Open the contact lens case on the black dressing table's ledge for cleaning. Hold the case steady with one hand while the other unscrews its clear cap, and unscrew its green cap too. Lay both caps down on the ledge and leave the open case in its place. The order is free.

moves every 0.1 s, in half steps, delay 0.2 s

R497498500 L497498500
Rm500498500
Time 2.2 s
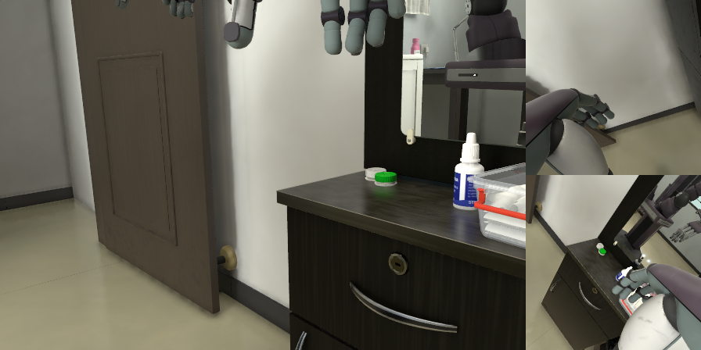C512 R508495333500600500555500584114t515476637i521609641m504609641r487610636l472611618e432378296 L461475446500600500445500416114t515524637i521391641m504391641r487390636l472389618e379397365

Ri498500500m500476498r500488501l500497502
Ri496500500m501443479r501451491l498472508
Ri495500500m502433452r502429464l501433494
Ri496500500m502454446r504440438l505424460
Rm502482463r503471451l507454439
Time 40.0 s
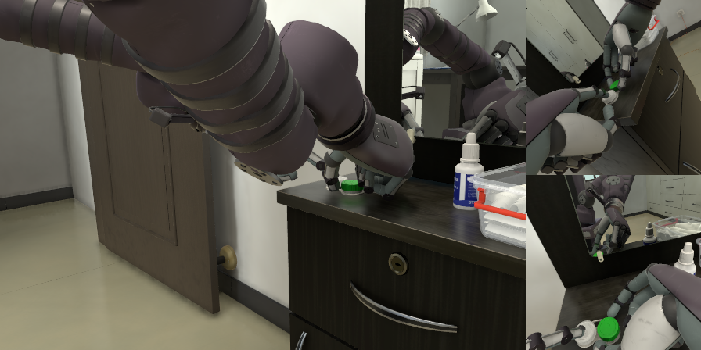C512 R530538407487571570598499519018t515518639i515566640m507535577r491532568l478532561e472474283 L503548426530595492408531523000t534412606i533357625m505468567r491470561l478470556e381477411

Rt501500500i500498499 Li493553521
Rt502519495i503479492m500500498r500500498l500500499
Rt504538486i506462480m500500496r500500496l500500497
Rt506550476i508452468
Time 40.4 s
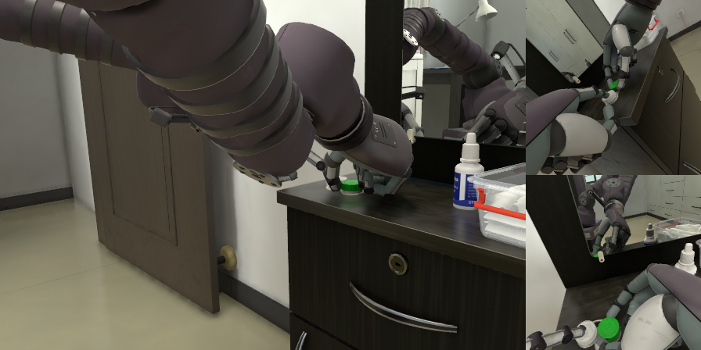C512 R530538408488571570598498519013t515521639i514563641m507535580r491533570l478532562e472475283 L503548426530595492408531523000t534412606i533357625m505468567r491470561l478470556e381477411

Rm500500496r500500496l500500497 Li494553521
Rt506549477i508452469m500500496r500501496l500501497
Rt506546478i508450469m500500496l500501497
Rt506544479i508448468m500500496r500501497l500501497
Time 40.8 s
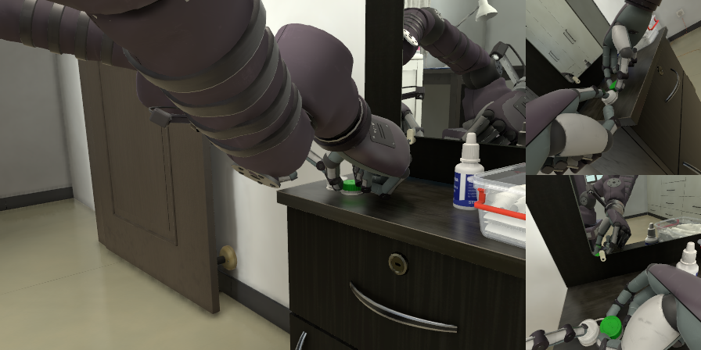C512 R530539408488571570598498519007t515527638i515563639m507535575r491533565l478532559e473475283 L503548425530595492408531524000t534412606i532356625m505468567r491470561l478470556e381477411

Rm500500496r500501497l500501497 Li494556522
Li495555523
Rt506542479i508446467m500501496r500501497l500501497 Li494557523
Li495555523
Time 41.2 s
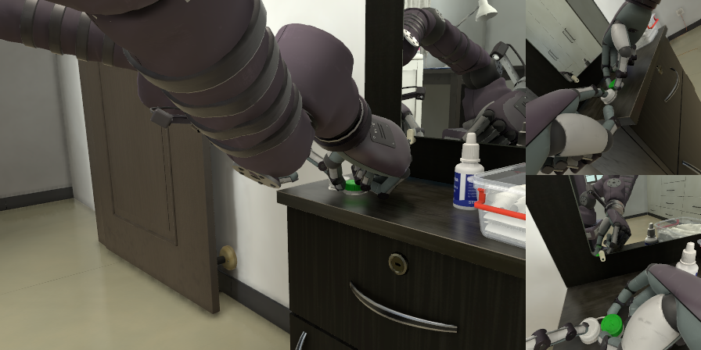C512 R530539408488571570598498519006t514529638i515565639m507535569r491534560l478534554e473475283 L504548425529595492408530523000t534412606i533354623m505468567r491470561l478470556e382477410

Li494557523
Rm500501499r500502499l499501499 Li495556523
Li494557523
Li495556523
Li494557523
Li495556523
Li494557523
Li494556523
Li494557523
Li494556524
Li494557523
Li494556524
Li494557524
Li494556524
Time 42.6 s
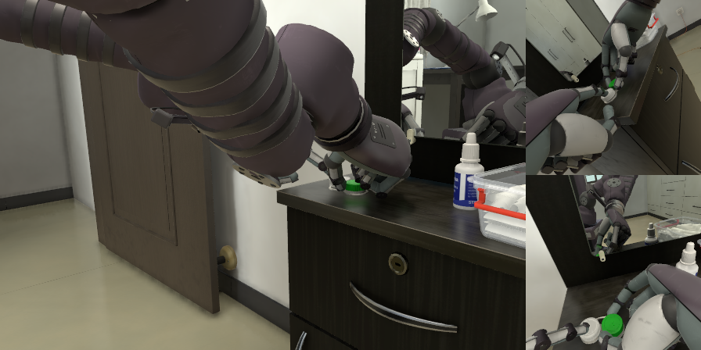C512 R530539408488571570598498519007t514530638i515565639m507537566r491537558l477535552e473475283 L503549425529595492407530523000t534412606i534353622m505468567r491470561l478470556e382477410

Li494558524
Li494556524
Li494558524
Rt508541480i508446467 Li494556524
Li494558524
Li494556524
Rt506538483i507450472 Li493558524
R501498499t502518494i503475491 Li493556524
R501498499500500500500t497499500i500501501 Li493558524
Rt497497500i500504501 Li493556524
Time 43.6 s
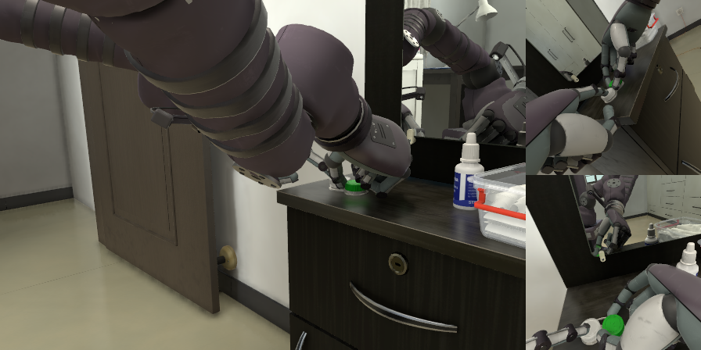C512 R530539408488571570598498519006t517530638i515564639m507537566r491537558l477535552e473475283 L504549425529595492408530523000t534412606i534353622m505468567r491470561l478470556e382477410

Rt497496499i499507500 Li493558524
Li493556524
Ri500502500 Li493558524
R499500499t500499500i500497500 Li493556524
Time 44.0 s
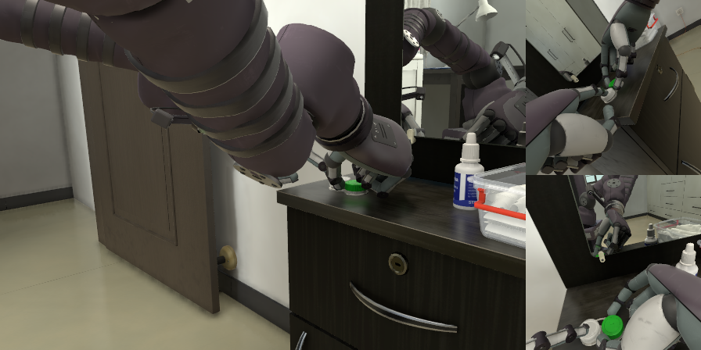C512 R530539408488571570598498519013t515525638i515569640m507537566r491537558l477535552e473475283 L503549425529595492408530523000t534412606i534353622m505468567r491470561l478470556e382477410

Ri500494500 Li493558524
Li494556524
Rt500494501i500499500m500499505r500498504l501498504 Li493558524
R500498500500502500500t500494501 Li494556524
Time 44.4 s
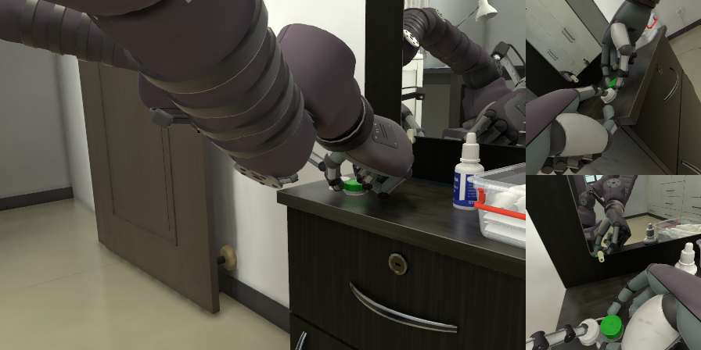C512 R530539408488571570598498519013t515524638i515566640m507537566r491537558l477535552e473475283 L503549425529595492408530524000t534412606i533353622m505468567r491470561l478470556e382477410

R503498497500504500500i500499500m500499504 Li493558524
R504498496l500500501 Li494556524
R507498495500506500500 Li493558524
R506498497 Li494556524
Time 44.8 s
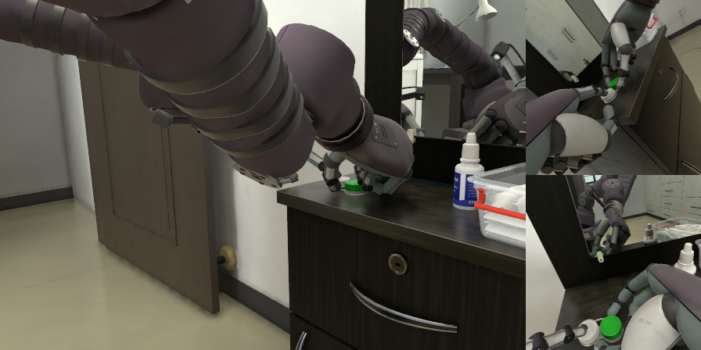C512 R531539407489571570598498517018t515518639i515566640m507536571r491535562l478533556e473475282 L503549425529595492408530524000t534412606i534353622m505468567r491470561l478470556e382477410

Rm500500501r500499501l500500501 Li493558524
Rt500499500i500501500m500499505r500498505l500499503 Li493556524
Rt500499501i500502501m500499507r500498506l500498505 Li493558524
Rm500499506r500499506l500499505 Li493556524
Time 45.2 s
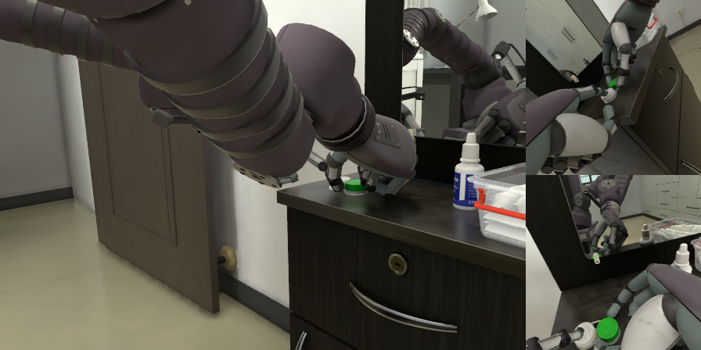C512 R532539407490570570599498516018t515518639i515565640m507536572r491534563l478533557e473476282 L503549425529595492408530524000t534412606i534353622m505468567r491470561l478470556e382477410

Rm500500504 Li493558524
Rt500502500i500498500m500500503r500500503l500500502 Li494556524
Rt501511498i501489497m500501500r500500499l500500499 Li493558524
R497500500t501504500i501496499m500500501r500500501l500500501 Li494556524
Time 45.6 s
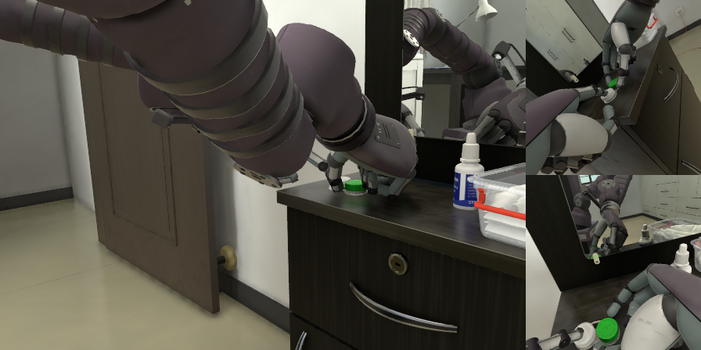C512 R532538407490570570599498515020t515517640i515567641m507535579r491533569l478532562e473476282 L503549425529595492408530524000t534412606i533353622m505468567r491470561l478470556e382477410

Rt500500501i500501500 Li493558524
Rt501509499i501491498m499500500r500500501l500500501 Li493556524
Rt502528492i503473489m500500496r500500497l500500497 Li493558524
Rt504544482i505459477 Li494556524
Rt504545480i505458475m500500496r500500496 Li493558524
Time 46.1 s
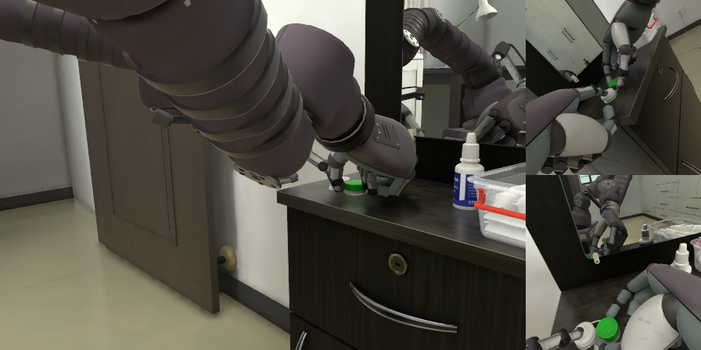C512 R531539407490571570599498515013t515521640i515563640m507535580r491533570l478532562e473476282 L503549425529595492408530524000t534412606i533353622m505468567r491470561l478470556e382477410

Rt505545480i505457474m500500496r500501496l500501497 Li494556524
Rm500500496 Li493558524
Rt506543481m500500496r500501497l500501497 Li493556524
Rm500500496r500501497l500501497 Li493558524
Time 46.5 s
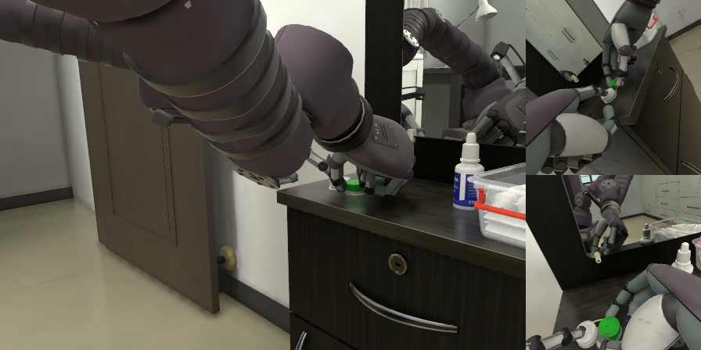C512 R531539407490570570599498516008t514525639i516562640m507535574r491533564l478533558e473476282 L503549425529595492408530524000t534412606i534353622m505468567r491470561l478470556e382477410

R503498497 Li493556524
R500498497m500501496r500501497l500501497 Li493558524
Li493556524
R498498496t506542481i506455473m500501498r500501497l500501498 Li493558524
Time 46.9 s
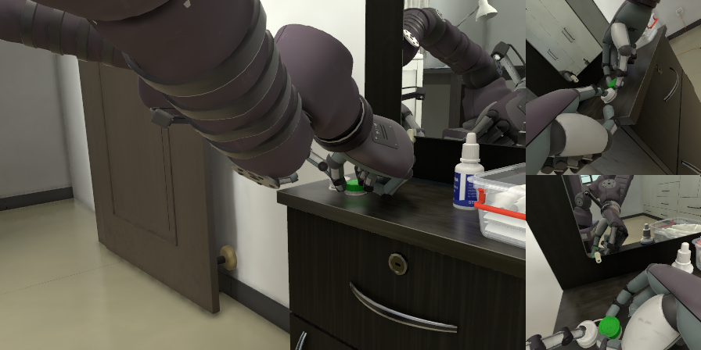C512 R531539407490570570599498516008t514525639i516562640m507535569r491534561l478534555e473476282 L503549425529595492408530524000t534412606i533353622m505468567r491470561l478470556e382477410

Rm500502498r500501498l499501499 Li494556524
Li493558524
Li494556524
Li493558524
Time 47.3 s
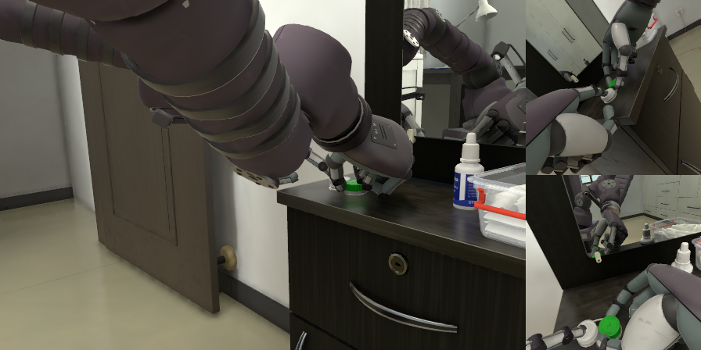C512 R531539407490570570599498516009t515526639i516562640m507537566r491536558l477535552e473476282 L503549425529595492408530524000t534412606i533353622m505468567r491470561l478470556e382477410

Li493556524
Li493558524
Li493556524
Li493558524
Li493556524
Li493558524
Li493556524
Li493558524
Li493556524
Li492558524
Li493556524
Li493558524
R501498499500498500500 Li493556524
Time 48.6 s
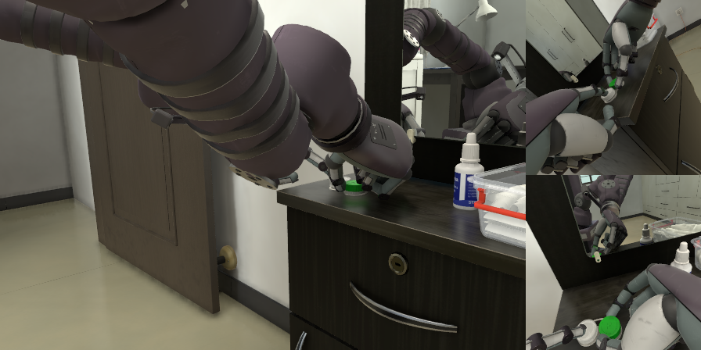C512 R530539407490570570599498516010t515526639i515562639m507538565r491536558l477535552e473476282 L504549425529595492408530524000t534412606i534353622m505468567r491470561l478470556e382477410

R501498499499494499500 Li493558524
R501498499500490497500 Li493556524
R500498497500488497500 L487550496i492558524
R500498497501486499500 Li493556524
R500498497501486499500 Li492558524
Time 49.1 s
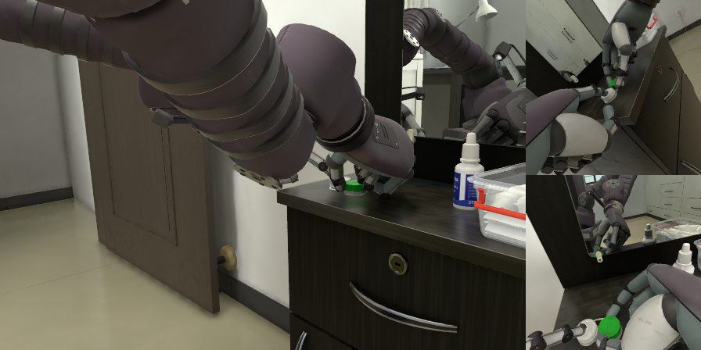C512 R531539407488571570598498519010t515526639i515562639m507538565r491536558l477535552e472475282 L504549425529595492408530524000t534412606i534353622m505468567r491470561l478470556e382477410

R499498499501486499500 L487552496i492556524
R497498497500486500500 Li492557524
R497498497500484500500 L489552498i492556524
R496498499500484500500t503540482r500501500 Li492557524
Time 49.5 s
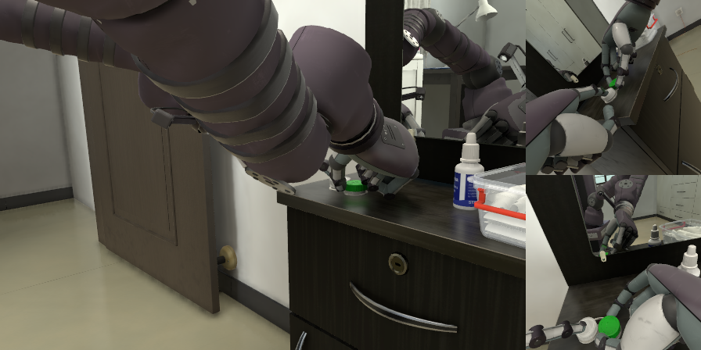C512 R530539407484570569596496526009t517526639i515563639m507538565r491536558l477535552e472476282 L504549425529595492408530524000t534412606i534353622m505468567r491470561l478470556e382477410

R496498499500484500500 Li492556524
R496498499500484500500 Li491557524
R496498499500486500500t501539483i507452473 L487552496i491555524
Li491557524
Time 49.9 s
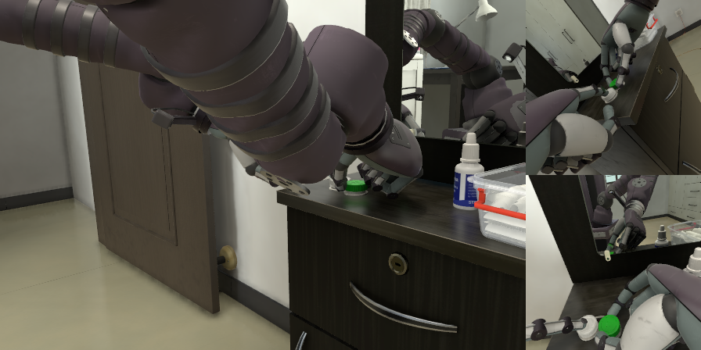C512 R530539406479571567594496535009t518528639i515564639m507538565r491537558l477535552e472474283 L504549425530595492408531524000t534412606i534353622m505468567r491470561l478470556e382478411

Li491555524
L489552498i491557524
Rt500536483 Li490555524
Li490557524
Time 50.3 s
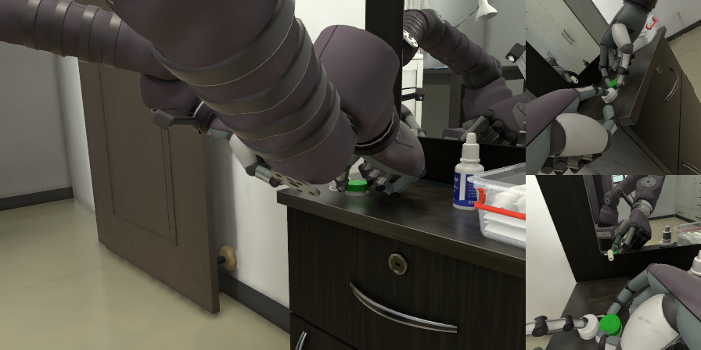C512 R530539406477571567593495538008t518529639i515565639m507538565r491537558l477535552e472473284 L504549425530595492408531525000t534412606i535353622m505468567r491470561l478470556e382478411

R496498499500496500500 Li490555524
R496498499500494500500 Li489557524
R494498497501490499500 Li489555524
R494498497503486497500 Li489557524
R494498497503484497500t500536484i507450472 Li489555524
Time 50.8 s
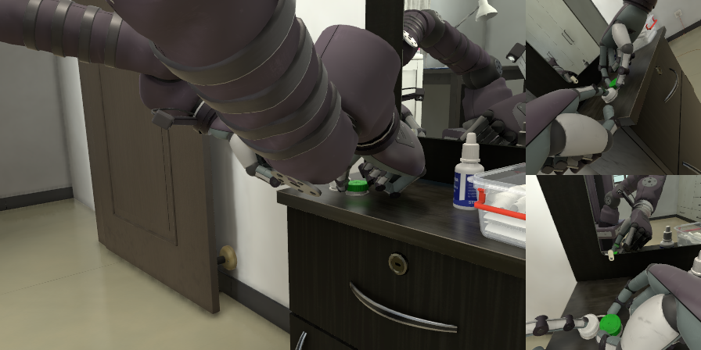C512 R530539406476571567592495539008t517529638i515566639m507538565r491537558l477535552e472473284 L504549425530595492408531525000t534412606i535353622m505468567r491470561l478470556e382478411

R494498497501484496500 L487552499i489557524
R491498498501484496500 Li489555524
R491498498503482497500 L487554499i489557524
R493498496501482499500t499533485i508447471 Li489555524
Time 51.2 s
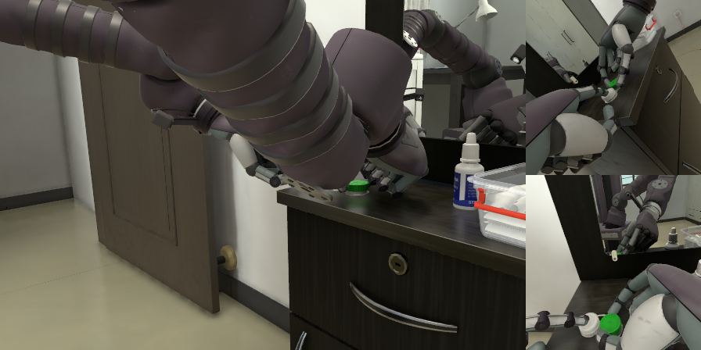C512 R530539406474570566589492544007t517530638i514567639m507538565r491537558l477535552e473474284 L504549425530595492408531525000t534412606i534353622m505468567r491470561l478470556e382478411

R493498496501486499500 Li489557524
Li489555524
Li489557524
Li489555524
